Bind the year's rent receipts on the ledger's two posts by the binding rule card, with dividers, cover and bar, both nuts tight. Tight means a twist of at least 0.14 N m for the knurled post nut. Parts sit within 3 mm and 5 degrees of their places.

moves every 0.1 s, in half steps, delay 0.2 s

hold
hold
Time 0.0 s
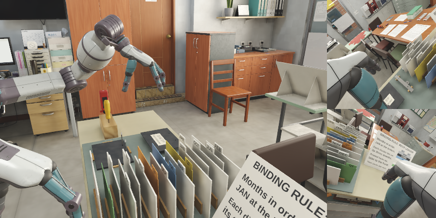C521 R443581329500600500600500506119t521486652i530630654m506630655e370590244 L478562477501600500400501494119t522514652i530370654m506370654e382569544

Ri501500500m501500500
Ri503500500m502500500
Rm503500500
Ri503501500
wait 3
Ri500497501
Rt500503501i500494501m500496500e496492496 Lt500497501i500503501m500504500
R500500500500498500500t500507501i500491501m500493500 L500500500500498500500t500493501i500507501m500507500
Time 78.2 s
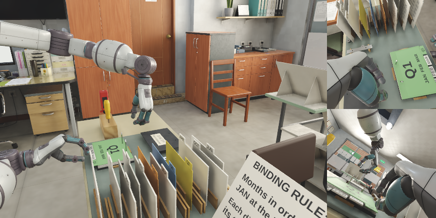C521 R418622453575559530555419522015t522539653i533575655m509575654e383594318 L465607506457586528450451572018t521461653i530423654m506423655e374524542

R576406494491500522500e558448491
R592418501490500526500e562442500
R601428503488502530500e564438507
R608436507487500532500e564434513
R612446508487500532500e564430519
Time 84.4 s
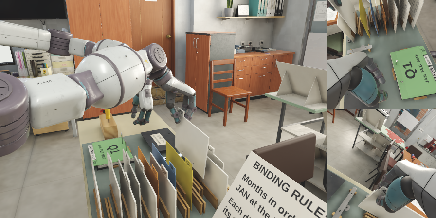C521 R513581451500600501593499538000t522548652i534566654m510567654e427537343 L466607506457586528450451572018t521461653i530423654m506423655e374523542

R444424540504500487500
R416458529509500476500
R397486517513500466500e489544441
R386516506514500464500e481562436
R387524504514498464500e477566446
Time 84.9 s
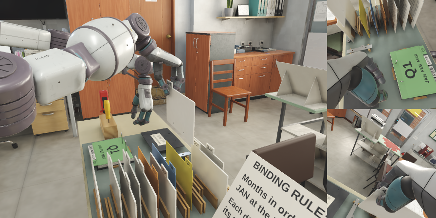C521 R502560462510599504592489537000t522548652i534566654m510567654e429531344 L466607506457586528450451572018t521461653i530423654m506423655e374523542

R387530507516498463500e470570459
R387536507514498461500e466574469
R390538510513500463500e464574480
R391540511513500463500e461572492
R396546515514500461500e459572500
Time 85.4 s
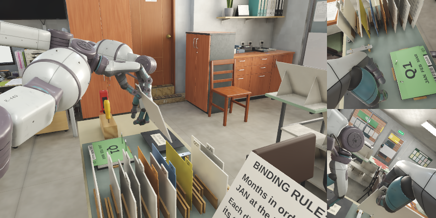C521 R474565463542589517583454533000t522548652i534566654m510567654e423548331 L466607506457586528450451572018t521461653i530423654m506423655e374524542

R397550519514500461500e456572509
R400556525514500461500e454572520
R406560530514500461500e453568530
R411568537514498461500e452564540
R415572544514498461500t504524490m498487493e452560551
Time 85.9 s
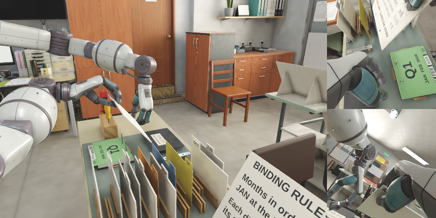C521 R449574467569567528563426524000t522548652i535566655m510567654e412566331 L465607506457586528450451572018t521461653i530423654m506423655e374524542

R423574548513500463500e453554560
R431572548511500464500e456546565
R442568545510498466500e459538565
R451564544510498468500e446546559
R459558544509498473500e428556551
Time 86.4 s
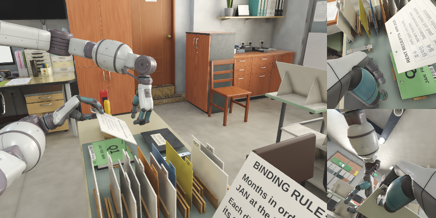C521 R430590478586538534535407514000t523548652i535567655m511566654e400581344 L466607506457586528450451572018t521461653i530423654m506423655e374523542

R466554542508498474500e417560546
R475552542505498474500e418554544
R482552540505498474500t503523491i496486494e423546548
R487548540505498477500e431534554
R490542534504498481500e444520552
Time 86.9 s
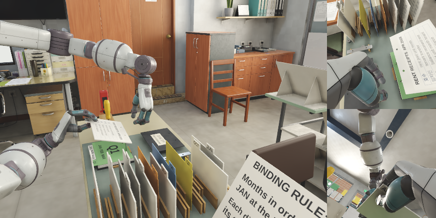C521 R420604490592512537510401506000t523548652i535567655m511566654e382594358 L466607506457586528450451572018t521461653i530423654m506423655e374523542

R492526520502498489500e467508532
hold
hold
R501498499499500501500
hold
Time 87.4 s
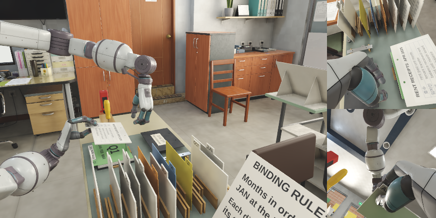C521 R418612497593498538496400503000t523548652i534567655m511566654e370599368 L465607506457586528450451572018t521461653i530423654m506423655e374523542

hold
R501508501497500497500
R503516500495500493500e487506505
R503520500497500492500e479510505
R501520499495500493500e480510506
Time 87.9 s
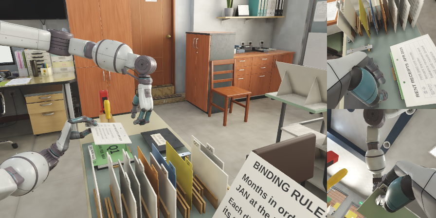C521 R418612497593498538497400504000t523548652i534567655m511566654e370599368 L465607506457586528450451572018t521461653i530423654m506423655e374523542

R500514500e492506503
hold
hold
hold
hold
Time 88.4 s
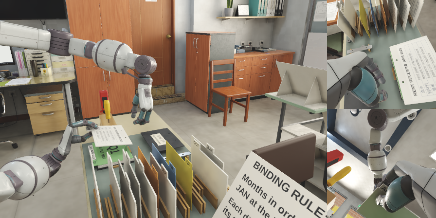C521 R418616496592495538492401506000t523548652i534567655m511566654e367601369 L465607506457586528450451572018t521461653i530423654m506423655e374524542

hold
R499502499
R499504499500500497500e485506502
R500508500e476510505
R500512500e478510507
R499514499500500500500e482510505
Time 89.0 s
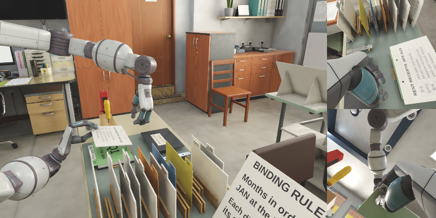C521 R418616496592495538492401506000t523548652i534567655m511566654e366601368 L466607506457586528450451572018t521461653i530423654m506423655e374523542

R500512500e482508505
R500508500e489504503
hold
hold
hold
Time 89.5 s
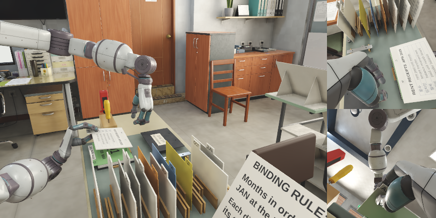C521 R419619496593494537491401506000t523548652i534567655m511566654e361603369 L466607506457586528450451572018t521461653i530423654m506423655e374523542

R501512501499500504500
R501526501496500510500
R501528501494500516500
R503520500491502519500
R503512500488502525500
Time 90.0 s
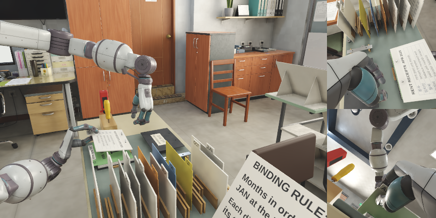C521 R418622496593498538495400507000t523548652i534567655m511566654e360604370 L466607506457586528450451572018t521461653i530423654m506423655e374523542

R501508499486500530500
R500504500486500533500
R500502500487500532500
R501502501490500526500t502524491m497490495
R503502500491500519500
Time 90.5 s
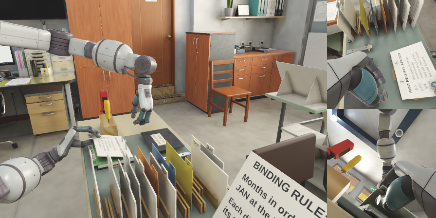C521 R419627496590523536518403517000t523548652i534567655m510565654e357607362 L466607506457586528450451572018t521461653i530423654m506423655e374523542

R500502500495500512500
hold
hold
hold
R501498499500500503500t501513496i498493498m500496498
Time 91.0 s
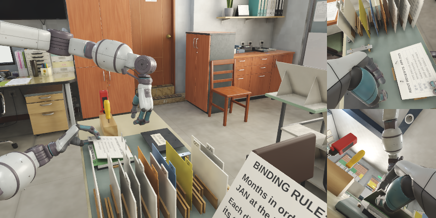C521 R419628497586538534532408523000t523546653i534566655m508564653e353609359 L465607506457586528450451572018t521461653i530423654m506423655e374523542

R500498500500500506500t499500500i500499500m500499500
R500498500500502506500t500499500i500501500m500501500
R500500500500502506500
R500498500503502506500t500501500i500502500m500502500
R500498500503502506500t500500499i500502500
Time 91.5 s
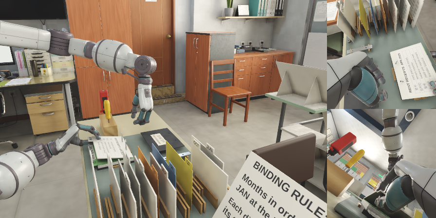C521 R419628496585541534535409522002t523543654i534567655m508565654e353609359 L465607506457586528450451572018t521461653i530423654m506423655e374523542

R500498500502502507500t500496499i500506500m500506500
R500498500502502507500t499495499i500507500m500508500
R500498500502502507500t499495500
R499498501500502506500t499497500m501504501
R499498501502502504500t499499500e506498503
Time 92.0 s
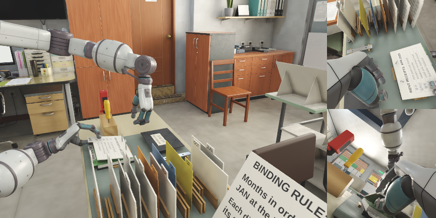C521 R419628496583545533540411520014t522539653i534574655m508572654e351610359 L466607506457586528450451572018t521461653i530423654m506423655e374523542

R497498500503502506500t499500500e516496501
R491498495500502506500t499501500e515496495
R481498491499502507500e505500488
R468498487497500506500t499502500e494506483
R460500485497500506500e481510479
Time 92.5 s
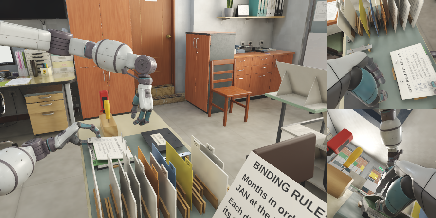C521 R418627496581549532545413518018t521537653i534575655m509575655e352609359 L466607506457586528450451572018t521461653i530423654m506423655e374524542

R457500482497500506500t500502500e475512480
R457496482499500507500e474510481
R455494480499500507500e474510478
R460484479497502506500e477510478
R479454478499502499500t501501500
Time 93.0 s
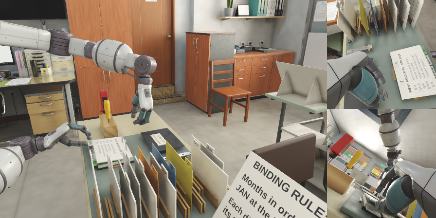C521 R407627492578554532550416520016t521539653i534575655m509575655e348611354 L465607506457586528450451572018t521461653i530423654m506423655e374523542

R505420480503500491500t501502500
R527402476504500490500
R538402467504500490500t500501500e536490470
R545408454503500494500e541490462
R552416441500500500500e539490452
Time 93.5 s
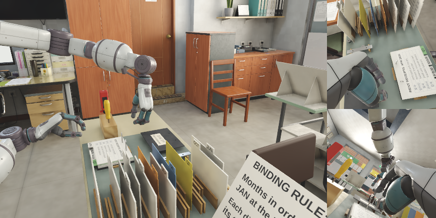C521 R406610486580551532548414519014t521541653i534575655m509575655e347612348 L466607506457586528450451572018t521461653i530423654m506423655e374523542

R554426430499502504500e533490444
R557430424497502506500e534486439
R559438419497500509500e533484435
R559446416495500512500e533482432
R560450411495502514500e537478433
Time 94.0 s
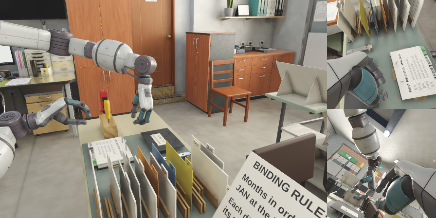C521 R419590469579553531549415520014t521541653i534575655m509575655e357609335 L466606506457586528450451572018t521461653i530423654m506423655e374523542

R562450410494502519500e543472436
R563458411490502526500e547468440
R562464413487502532500e552464447
R558474423487500534500e555460458
R550486434486500536500e555462470
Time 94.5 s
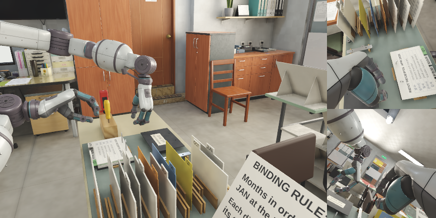C521 R435579446568568527563427525014t521541653i534575655m509575655e367603318 L465607506457586528450451572018t521461653i530423654m506423655e374524542

R542496449484502537500e552464485
R537500458484502537500e549466497
R533506465484500537500
R530514468484500537500
R527514471484502537500
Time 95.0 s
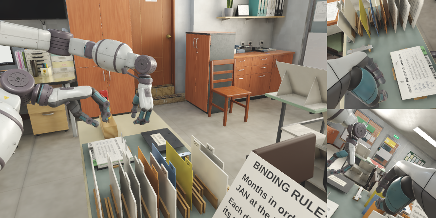C521 R445577431543589517582454533014t521541653i534575655m509575655e381593311 L466606506457586528450451572018t521461653i530423654m506423655e374523542

R527514473486502536500
R525518476487500534500
R523522475487500532500
R520530478488500527500e520482505
R516542482491500522500e511490500
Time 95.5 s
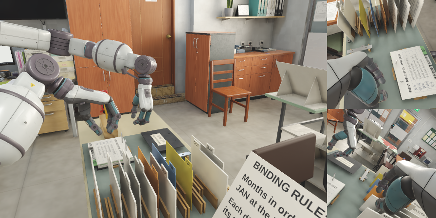C521 R450582424513599505592486537014t521541653i534575655m509575655e389588313 L466607506457586528450451572018t521461653i530423654m506423655e374524542

R510552490495500512500
R501554496
R500532500
hold
R500500500
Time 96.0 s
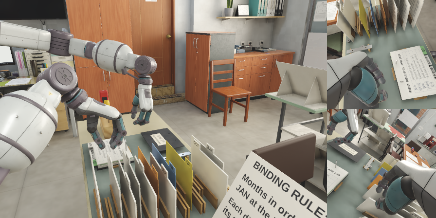C521 R453594420500600500593500537014t521541653i534575655m509575655e390587313 L466607506457586528450451572018t521461653i530423654m506423655e374524542

hold
R500504500
R500518497
R500534494
R500546494
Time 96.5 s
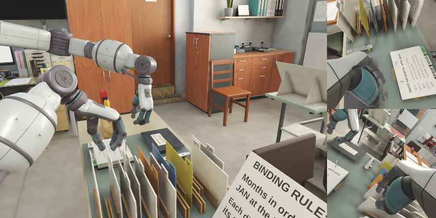C521 R453595421501600500593499537014t521541653i534575655m509575655e389587313 L466607506457586528450451572018t521461653i530423654m506423655e374524542

R498548496
R499546499
R499540501
R499524501
hold
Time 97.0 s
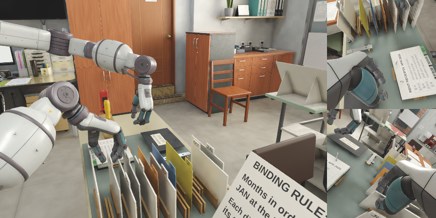C521 R452606420501600500593500537014t521541653i534575655m509575655e385591310 L466607506457586528450451572018t521461653i530423654m506423655e374524542

hold
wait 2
Rt500503500i500496500m500496500
Rt500505500i500494500m500495500
Ri499494500m500495500
Rt500505500i499494500m500494500
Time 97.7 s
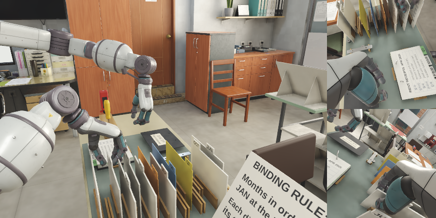C521 R452608420501600500593499537013t521541653i534575655m509574655e383592310 L466607506457586528450451572018t521461653i530423654m506423655e374524542

Rt500504500i500494500m500495500
Rt500502500m500499500
Rt501509497i499495498m499496498
R500502500t502520493i497492496m499492495
Rt503527488i497488494m498488493
